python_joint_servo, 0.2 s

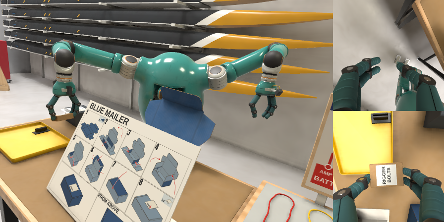R joints 89 98 -61 110 -81 90 64, 445 -402 133, -3 -6 -100, -87 49 -1, 65, tips 0 -45 146, 12 37 147, -12 37 146. L joints 80 133 -51 129 -60 81 -47, 308 423 209, -1 1 -100, 35 -94 -1, 35, tips 0 27 146, 12 -26 146, -12 -26 147. Torso joints 401. Base. Camera 1273 106 465, -95 -9 -29, -13 99 10
right.servo_j([1.547, 1.717, -1.069, 1.921, -1.418, 1.562, 1.122])
right.gripper.move(0.065)
right.move_thumb(0.000, -0.045, 0.146)
right.move_index(0.012, 0.037, 0.147)
right.move_middle(-0.012, 0.037, 0.146)
left.servo_j([1.390, 2.317, -0.896, 2.247, -1.050, 1.417, -0.816])
left.gripper.move(0.035)
left.move_thumb(0.000, 0.027, 0.146)
left.move_index(0.012, -0.026, 0.146)
left.move_middle(-0.012, -0.026, 0.147)
torso.move(0.401)
base.move(0.000, 0.000, 0.000)

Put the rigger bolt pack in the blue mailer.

right.servo_j([1.624, 1.626, -1.088, 2.005, -1.403, 1.585, 1.318])
right.gripper.move(0.050)
right.move_thumb(0.000, -0.031, 0.145)
right.move_index(0.012, 0.025, 0.145)
right.move_middle(-0.012, 0.025, 0.145)
left.servo_j([1.390, 2.317, -0.898, 2.247, -1.051, 1.415, -0.817])
